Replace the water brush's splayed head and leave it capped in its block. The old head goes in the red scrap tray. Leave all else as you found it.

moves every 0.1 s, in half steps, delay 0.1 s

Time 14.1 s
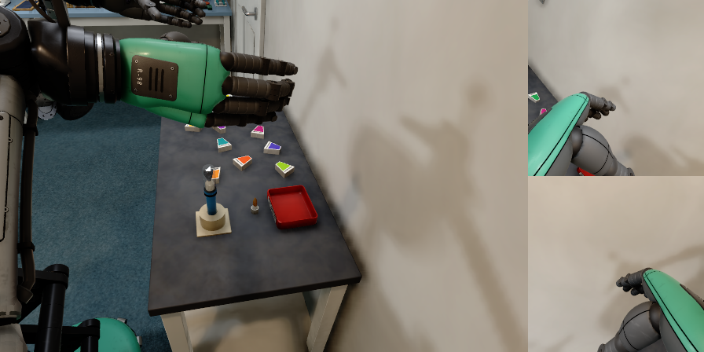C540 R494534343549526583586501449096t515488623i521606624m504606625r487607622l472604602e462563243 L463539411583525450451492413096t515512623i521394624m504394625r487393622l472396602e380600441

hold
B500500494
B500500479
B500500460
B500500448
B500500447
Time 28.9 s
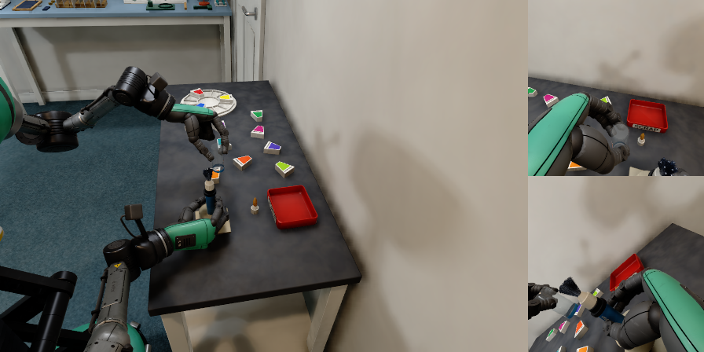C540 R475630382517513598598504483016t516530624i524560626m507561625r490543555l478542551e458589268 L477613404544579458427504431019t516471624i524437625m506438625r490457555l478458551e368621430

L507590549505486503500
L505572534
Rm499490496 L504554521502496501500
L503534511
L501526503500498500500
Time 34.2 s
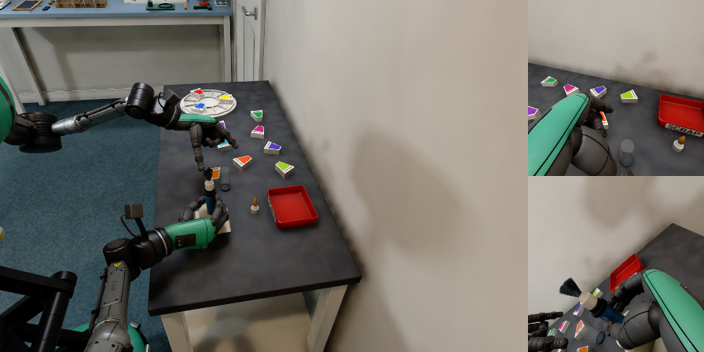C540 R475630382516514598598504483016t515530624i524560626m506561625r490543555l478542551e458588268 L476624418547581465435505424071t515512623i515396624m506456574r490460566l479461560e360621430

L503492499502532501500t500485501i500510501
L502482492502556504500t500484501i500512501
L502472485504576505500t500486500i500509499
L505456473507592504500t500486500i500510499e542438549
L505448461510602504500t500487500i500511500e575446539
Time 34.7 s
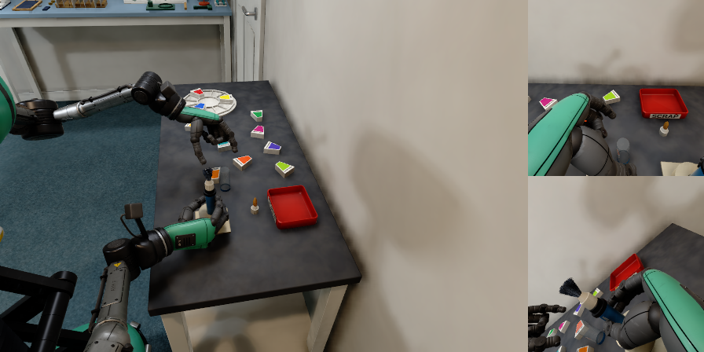C540 R475630382516514598598504483016t515530624i524560626m506561625r490543555l478542551e458588268 L476621416530583453412504452046t515494624i515409626m506456574r490460566l479461560e360613437

L504446451511606502500t500495500i500513500e601460522
L503448445513608501500t500498500i500505500e621474502
L502450440514608497500t500498500i500505500
L501452437514608492500
L500460439514604485500t500499500i500503500
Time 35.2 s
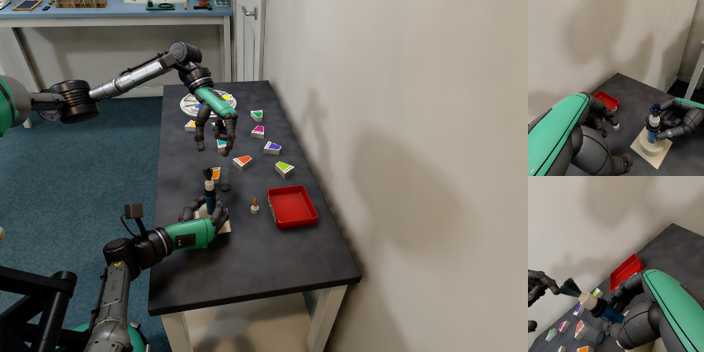C540 R475630382517514598598504483016t515530624i524560626m506561625r490543555l478542551e458588268 L475609403484589457409504542029t515483624i515423625m506456574r490460566l479461560e386604440

L498466442515602476500t501489498i501512498m500500498r500499498l500500498e599468465
L494474449517600468500t500498500i500503500m500500499r500499500l501500500e572450483
Re502494504 L492480455518600464500t500501500i499497500m500500501r500500501l500500501e553436495
L492488463518600467500i499494501m500500501l500500501e544426497
L495494466519600472500e543420491
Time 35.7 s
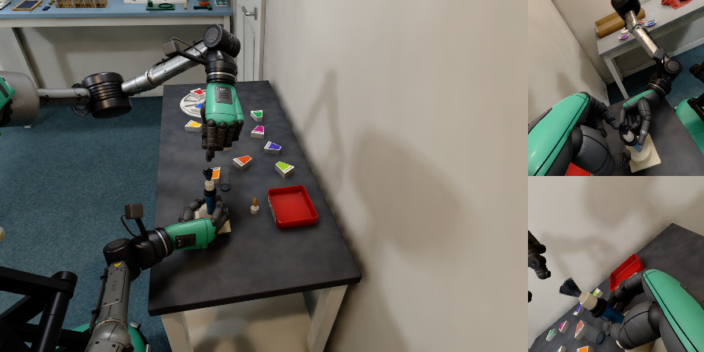C540 R475630382516514598598504483016t515530624i524560626m506561625r490543555l478542551e459588269 L474601390480598492479504598021t515478624i516429625m506456574r490459566l479461559e409593434

L496502469520600482500e546416482
L495506474521602492500e551416470
L495510481522604499500e549420462
L498514485521604504500e540414459
L500514488517598510500e536398449
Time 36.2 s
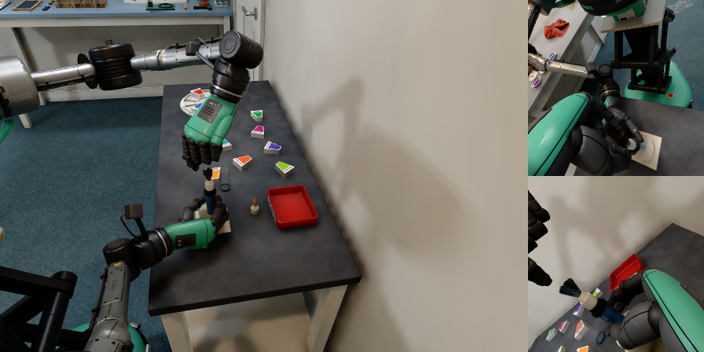C540 R475630382516514598598504483016t515530624i524561626m506562625r490543555l478542551e459588269 L473602384501598519564485575024t515480624i515426626m506456574r490460566l479461560e421573428

L500514493514592520500e533390435
L499512497510590525500e527392425
L500512500508594529500e520408418
L501512503505584522500e514442438
Rt501528489m499491496 L499516502503566514500e505472468
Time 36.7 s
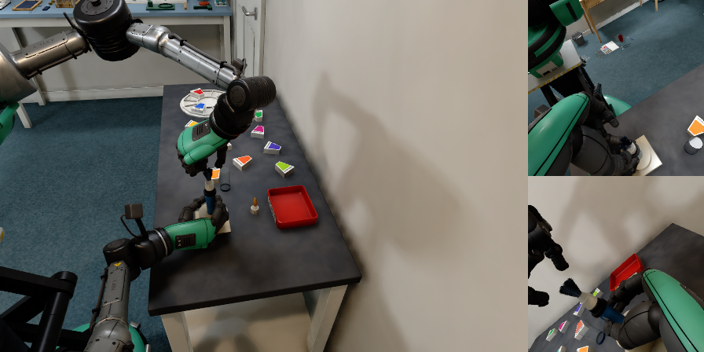C540 R475630382516514598598504483016t515530624i524561626m506562625r490543555l478542551e459588269 L473605383505596527600495499024t515480624i515426626m506456574r490460566l479461560e429547412

L499528502501538506500e502498492
L499546502501516503500
R500502500 L500550500
L503546499
L502528501
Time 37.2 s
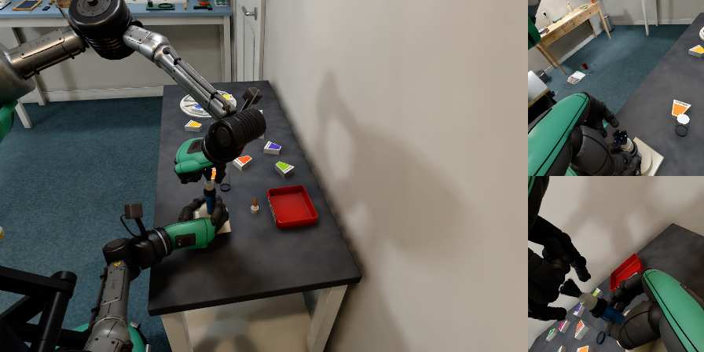C540 R475630382516514598598504483016t514530624i524561626m505562625r490543555l478542551e459587269 L473614383508596527595502467024t515480624i515426626m506456574r490460566l479461560e431546408

L499512502
hold
hold
L504500500499502502500t500500501i500502500
L508500502499504502500t500496501i500506500
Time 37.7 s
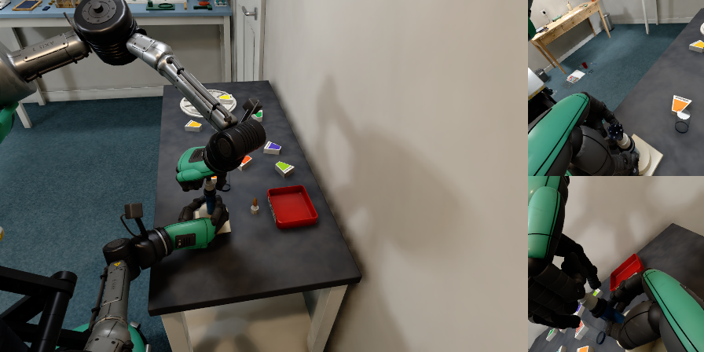C540 R475630382516514598598504483016t514530624i524561626m505562625r490543555l478542551e459587269 L473618383508596527595502468024t515480624i515426626m506456574r490460566l479461560e432548408

Lt500495500
Lt500494500i500506500
Lt500495500i500506500
Lt500496500i500506500
Lt500495500i500506500
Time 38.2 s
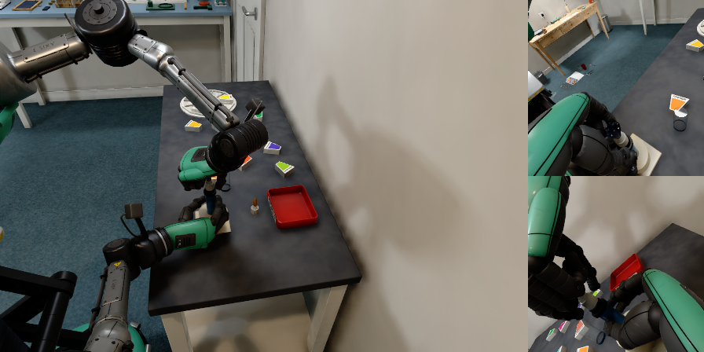C540 R475630382516514598598504483016t514530624i524561626m505562625r490543555l478542551e459587269 L474618383507596526594502466014t515474625i515433626m506456574r490460566l479461560e432549407

Lt500495500i501506500
Lt500495500
Lt500499499i500503499
L502500501t500491497i501512496m500500499r500500499l500500499
L502500501499498502500t501481493i503521492m500500497r500500497l501500497
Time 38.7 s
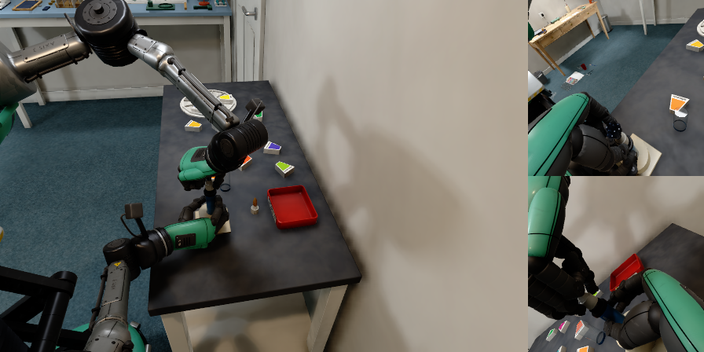C540 R475630382516514598598504483016t514530624i524561626m505562625r490543555l478542551e459587269 L474618383507596526594502466007t515470624i515439626m506456574r490460566l479461560e432549407

L502498501499484502500t503474490i505526488
L503498499500468500500t503475491m500500497r500500497l501499497e503504495
L503500499500454500500i505525489m500500497r500500497l501500497
L503498499500448500500m500500497r500500497l500500498
Ri497482493m500491497 L503498499500444500500m500500497r500500497l500500498
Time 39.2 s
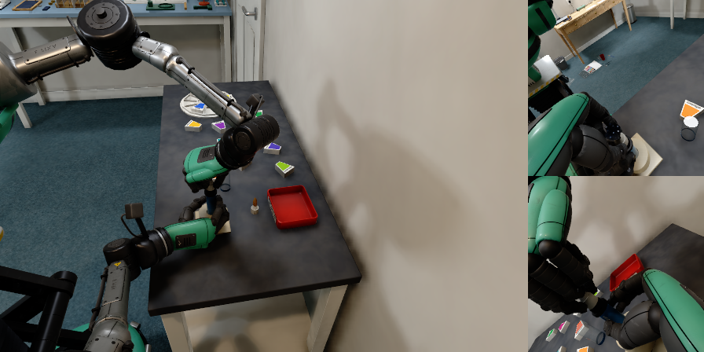C540 R475630382516514598598505483016t514531624i524561626m505562625r490543555l478542551e459587269 L475618383500596527599503490005t513468624i516441625m506456570r491460561l479461555e433550407

L503500499500444500500e500512507
L503500499500444500500t508475491m500500497r500499497l500499498
Rt502526490m500489495 L503500499500444500500
L503500502499444502500t510475491m500500497l500499498
L503500502499446502500m500500497r499499499e489504522
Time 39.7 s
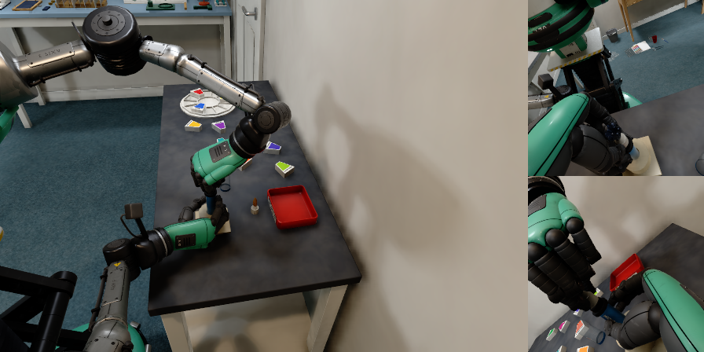C540 R475630382516514598598505483016t514531624i523562626m505563626r490543555l478542551e459587269 L475617383487596524592503539004t511468624i516441625m507456566r491459557l479460552e433554409

L503500502500450500500
L502500501500458500500t509478492i504520492m500499499r499499499l500499499
R501502498 L501500503498474499500t505485496i502513496m500499499r500499499
L499500502t504483494i502515494
Lt503482494i501518493r500499499
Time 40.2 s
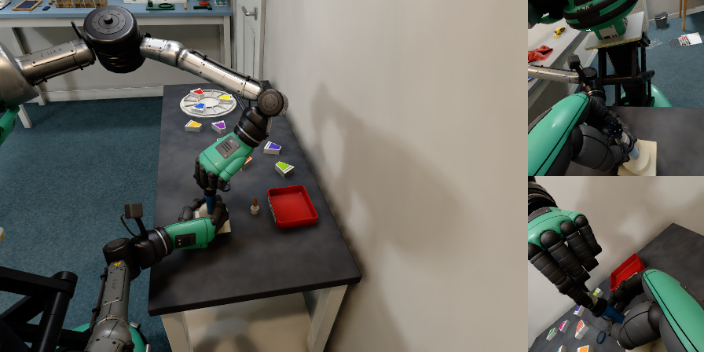C540 R475630382516514598598504483016t514531624i523561626m505563626r490543555l478542551e459588269 L475617383479596517573503568006t516468624i517440626m507455563r490458556l478458551e430555415

hold
L500500500500496500500i503517494
L502500501500478500500t503484494i503516494
L501500503500456500500t502484495i502515495
L501500506500426500500e460524565
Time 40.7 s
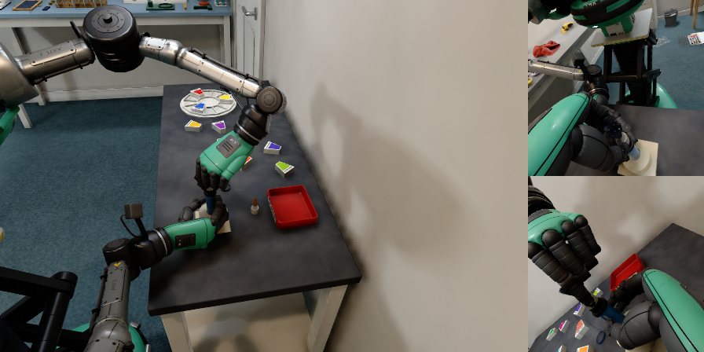C540 R475630382516514598598504483016t514531624i523561626m505563626r490543555l478542551e459588269 L475618383478596515566503575006t517468624i516440625m507455562r490457556l478458551e429555416

L501500506500402500500t502483495i503517494e437532588
L502500508499388502500
L500500507499386502500i503516494
L499500506500386500500
L499500506500386500500t502484495e388492567
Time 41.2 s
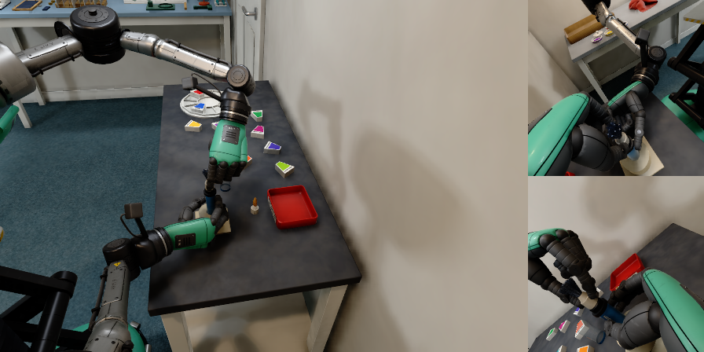C540 R475630382516514598598504483016t514531624i523561626m505563626r490543555l478542551e459587269 L475617384473596493483503599006t516469624i516440625m507455562r490457556l478458551e413560436

L497500505498392499500
L495500504498398499500
L496500502500408500500
L497500501500420500500i502515495
L497500498501428498500
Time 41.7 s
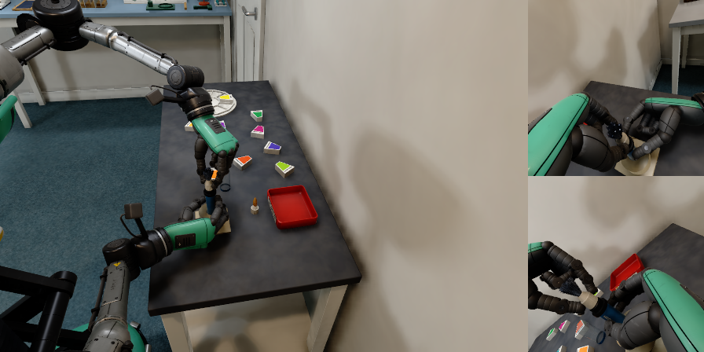C540 R475630382516514598598504483016t514531624i523561626m505563626r490543555l478542551e459587269 L475617384488596474413502548006t516469624i516440625m507455562r490457556l478458551e388558448

L496502500501428498500e471508508
L496502500500426500500
L497500501500424500500
L498500499500418500500
L498500499500408500500
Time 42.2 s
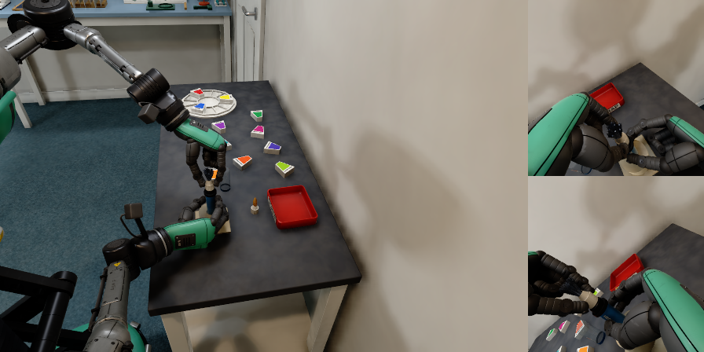C540 R475630382516514598598504483016t514531624i523561626m505563626r490543555l478542551e459587269 L475617384507596472401503486006t516468624i516440626m507455562r490457556l478458551e382558449

Rt502525491i497481492 L497500498502398501500
L498500496502390501500
L499500494502388501500e628460426
L499500494502386501500
L499498494503394502500e607480413
